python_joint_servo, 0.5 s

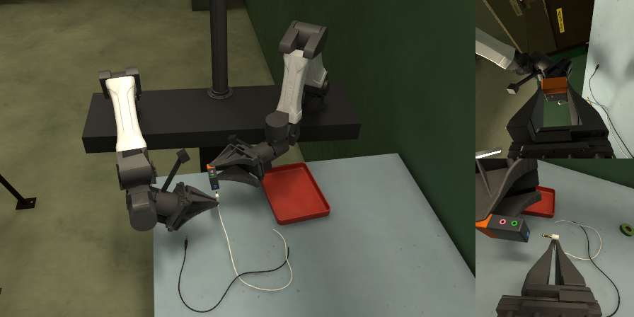R joints 10 53 66 51 33 94, 523 -48 126, -6 85 -53, 98 14 11, 6. L joints 30 32 134 -72 64 77, 423 -40 135, 56 -82 -6, 12 16 -98, 39. Camera 1284 -59 944, -74 7 -67, 9 100 0
right.servo_j([0.176, 0.930, 1.144, 0.895, 0.568, 1.639])
right.gripper.move(0.006)
left.servo_j([0.525, 0.562, 2.342, -1.264, 1.124, 1.349])
left.gripper.move(0.039)

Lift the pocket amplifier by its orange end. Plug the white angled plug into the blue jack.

right.servo_j([0.177, 0.880, 1.253, 0.824, 0.568, 1.648])
right.gripper.move(0.001)
left.gripper.move(0.034)
